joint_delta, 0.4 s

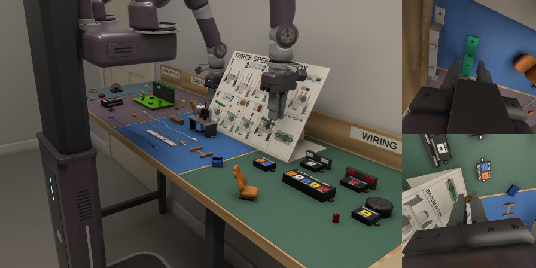R joints 31 42 25 106 -1 8 -120, 349 -360 143, -1 0 -100, -100 0 1, 15. L joints -9 68 28 58 1 24 -72, 507 118 35, 1 -1 -100, -98 -18 -1, 36. Torso joints 910. Base. Camera -404 -1040 464, 55 76 -36, 81 -58 1

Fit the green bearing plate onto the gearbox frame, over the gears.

R500500500500500500500485 L500550486462491505508500 B500500500
